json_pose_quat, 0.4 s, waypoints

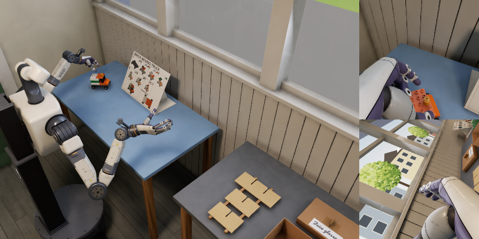R 481 -470 367, 93 -1 36, -2 -100 1, 96, tips 15 -12 123, 21 106 124, 4 106 125, -13 107 122, -28 104 102. L 626 457 179, 42 -45 -79, -73 -69 0, 32, tips 15 -15 124, 15 -79 125, 7 -43 71, -10 -41 63, -22 -40 57. Base. Camera -289 -1476 1410, 51 57 -65, 74 -67 -2
{"right": {"position": [0.481, -0.470, 0.367], "rotation": [0.010, 0.565, -0.002, 0.825], "gripper": 0.096, "thumb": [0.015, -0.012, 0.123], "index": [0.021, 0.106, 0.124], "middle": [0.004, 0.106, 0.125], "ring": [-0.013, 0.107, 0.122], "little": [-0.028, 0.104, 0.102]}, "left": {"position": [0.626, 0.457, 0.179], "rotation": [0.130, 0.869, -0.375, 0.297], "gripper": 0.032, "thumb": [0.015, -0.015, 0.124], "index": [0.015, -0.079, 0.125], "middle": [0.007, -0.043, 0.071], "ring": [-0.010, -0.041, 0.063], "little": [-0.022, -0.040, 0.057]}, "base": [0.000, 0.000, 0.000]}

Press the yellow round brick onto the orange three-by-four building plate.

{"right": {"position": [0.480, -0.470, 0.366]}, "left": {"position": [0.571, 0.463, 0.203], "rotation": [0.131, 0.868, -0.375, 0.296], "thumb": [0.016, -0.015, 0.124], "middle": [0.007, -0.044, 0.073], "ring": [-0.010, -0.041, 0.065], "little": [-0.022, -0.040, 0.058]}}
